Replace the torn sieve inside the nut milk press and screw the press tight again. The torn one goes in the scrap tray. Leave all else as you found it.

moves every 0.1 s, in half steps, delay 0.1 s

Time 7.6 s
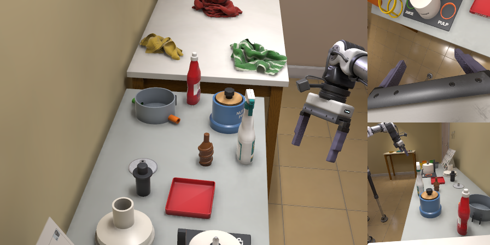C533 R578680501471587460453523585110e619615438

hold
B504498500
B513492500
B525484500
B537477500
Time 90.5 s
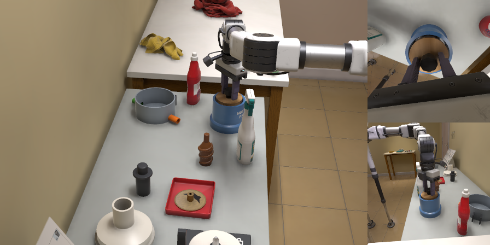C533 R540718633500600500435500576042e550638545

R500500500499414502500
R502500501500458500500
R500500500
hold
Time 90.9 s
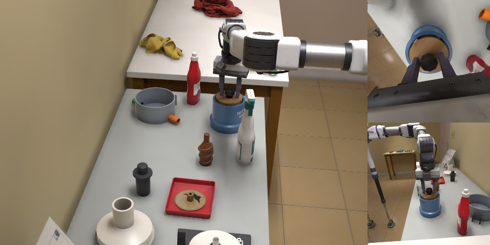C533 R541718633500600500403500526042e550637546

R500500500500500500460
R500500500500500500460
R500500500500500500460
hold
R500500500500500500462
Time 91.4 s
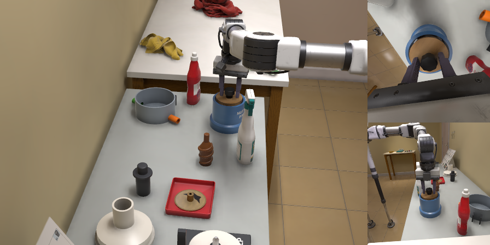C533 R541718633500600500403500525038e550637546

hold
hold
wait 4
R500500500500546500500
R500500500500594500500
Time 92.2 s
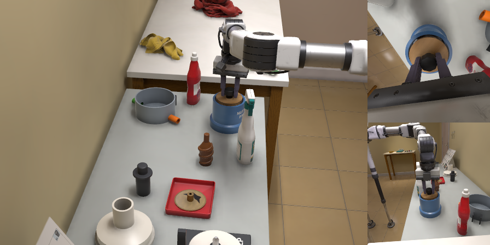C533 R540718633500600500404500529032e550637546

R500500500500612500500
R500500500500612500500
R500500500501610498500
R500500500499612497500
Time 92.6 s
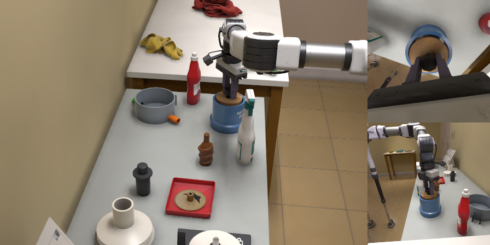C533 R541718633500600500456500590032e550638545

R500500500498612499500
R500500500498612499500
R500502500498612499500
R500502500498612499500
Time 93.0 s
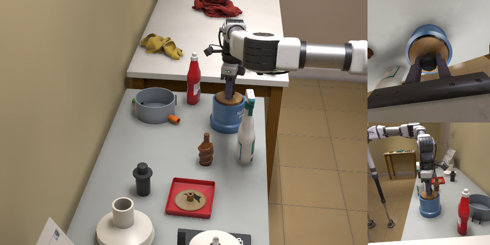C533 R541718633500600500537500593032e550638545

R500502500498612499500
R500502500498612499500
R500502500498612499500
R500502500498612499500
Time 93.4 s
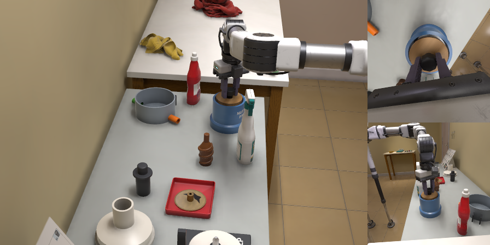C533 R540718633500600501594500535032e550638545

R500502500498612499500e499508502
R500502500498612499500
R500502500498612499500
R500502500498612499500
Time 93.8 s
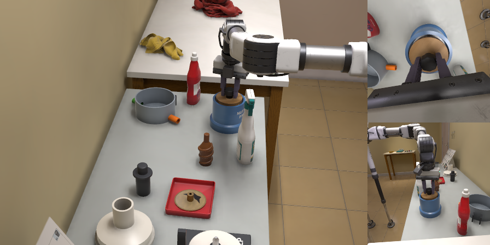C533 R540718633500600501589501455032e550639545

R500502500498612499500
R500502500498612499500
R500502500498612499500
R500502500498612499500
